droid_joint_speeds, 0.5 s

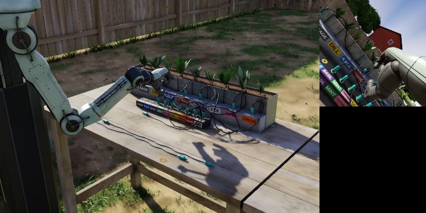R joints -64 15 110 31 -59 -42, 259 628 155, 14 59 -80, -24 80 55, 25, tips 22 26 128, 22 87 130, 8 52 90, -13 49 80. Torso joints 640. Base. Camera 1410 -623 760, -64 66 -38, 73 69 -3

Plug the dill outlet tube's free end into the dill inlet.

[-0.06, -0.19, 0.19, -0.30, -0.34, 1.42, 0.78, 0.000, 0.000, 0.000, 0.000, 0.000, 0.000, 0.000, 0.000, 0.000, 0.000, 0.000, 0.000, 0.000, 0.000, 0.000, 0.000]
